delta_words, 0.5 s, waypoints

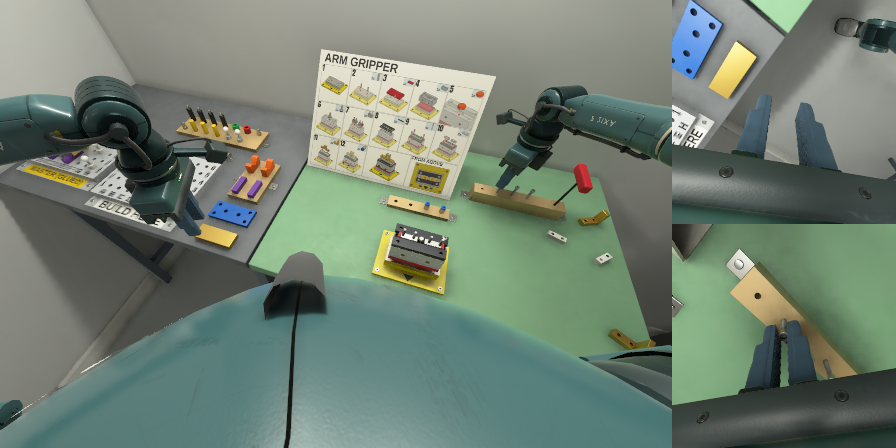R 425 490 474, 0 100 0, 75 0 66, 8. L -249 381 272, 0 100 0, 11 0 -99, 24. Base. Head -6 55. Camera 563, 0 82 57, 100 0 0

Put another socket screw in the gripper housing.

R left 17 up 160 near 8 cw 13 close 8 B500500500 E500500
